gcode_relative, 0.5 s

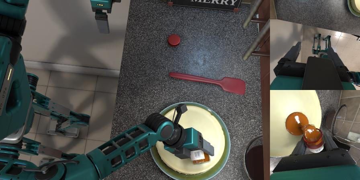R 700 -101 1009, 67 -12 -73, 74 12 66, 59. L 381 226 1200, 0 0 -100, 0 -100 0, 94. Camera 521 -269 1926, -4 35 -94, 99 12 0

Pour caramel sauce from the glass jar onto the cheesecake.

T1 G91 G1 X-0.2 Y1.1 Z3.9 A12.3 B3.9 C0.4 S48.7
